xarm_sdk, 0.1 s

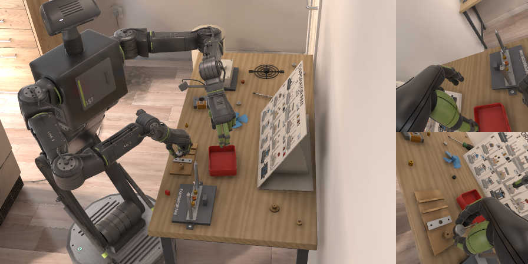R 416 56 946, 0 0 -100, 35 94 0, 17, tips 15 32 124, 24 64 125, 6 63 125, -10 41 57, -21 40 53. L 549 125 1050, 1 -1 -100, -84 55 -1, 84, tips 14 3 125, 24 -96 125, 6 -96 125, -10 -41 66, -22 -39 59. Base. Camera 1368 -888 2193, -51 56 -65, 78 62 -7
right.set_servo_cartesian([416.5, 56.1, 945.5, -179.9, 0.0, 159.3])
right.set_gripper_position(151)
right.move_thumb(15.4, 31.5, 124.3)
right.move_index(23.6, 64.0, 125.0)
right.move_middle(6.4, 63.0, 125.4)
right.move_ring(-10.1, 40.8, 57.5)
right.move_little(-21.5, 40.2, 52.5)
left.set_servo_cartesian([548.6, 125.1, 1049.7, -179.2, -0.3, -123.4])
left.set_gripper_position(742)
left.move_thumb(14.5, 2.7, 124.7)
left.move_index(23.6, -96.0, 125.3)
left.move_middle(6.4, -96.2, 125.3)
left.move_ring(-9.9, -40.7, 65.5)
left.move_little(-21.6, -39.5, 59.3)
base.move(0.0, 0.0, 0.0)

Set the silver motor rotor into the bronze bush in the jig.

right.set_servo_cartesian([422.3, 42.3, 981.8, -179.8, 0.0, 159.7])
right.set_gripper_position(20)
right.move_thumb(16.4, 42.7, 121.4)
right.move_index(22.7, 58.7, 123.5)
right.move_middle(6.2, 56.2, 122.6)
right.move_ring(-10.2, 41.3, 56.9)
right.move_little(-21.4, 41.1, 50.8)
left.set_servo_cartesian([522.0, 148.8, 1037.6, -179.5, -0.7, -132.4])
left.set_gripper_position(740)
left.move_thumb(14.5, 2.0, 124.7)
left.move_index(23.6, -95.3, 125.1)
left.move_middle(6.2, -95.5, 125.2)
left.move_ring(-9.9, -40.7, 65.7)
left.move_little(-21.4, -39.5, 59.3)
base.move(0.1, 0.0, 0.0)
